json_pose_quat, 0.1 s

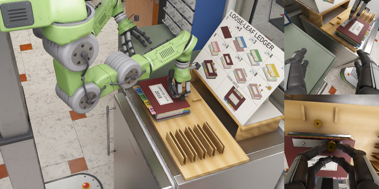R 537 -21 82, 0 1 -100, 8 -100 -1, 21, tips 18 -19 146, 18 19 146, -18 6 142, -18 -6 142. L 488 300 120, 35 -64 -69, -81 -58 12, 126, tips 18 74 147, 18 -74 147, -18 -74 147, -18 74 147. Base. Camera -52 -977 1015, 31 69 -65, 93 -37 5
{"right": {"position": [0.537, -0.021, 0.082], "rotation": [0.003, -0.999, -0.038, 0.000], "gripper": 0.021, "thumb": [0.018, -0.019, 0.146], "index": [0.018, 0.019, 0.146], "middle": [-0.018, 0.006, 0.142], "ring": [-0.018, -0.006, 0.142]}, "left": {"position": [0.488, 0.300, 0.120], "rotation": [0.230, 0.828, -0.400, 0.319], "gripper": 0.126, "thumb": [0.018, 0.074, 0.147], "index": [0.018, -0.074, 0.147], "middle": [-0.018, -0.074, 0.147], "ring": [-0.018, 0.074, 0.147]}, "base": [0.000, 0.000, 0.000]}

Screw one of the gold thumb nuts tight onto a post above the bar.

{"right": {"position": [0.540, -0.026, 0.085], "rotation": [0.003, -0.983, -0.186, 0.001], "gripper": 0.023, "thumb": [0.018, -0.021, 0.146], "index": [0.018, 0.020, 0.146], "middle": [-0.018, 0.008, 0.142], "ring": [-0.018, -0.007, 0.142]}, "left": {"position": [0.489, 0.300, 0.120]}}
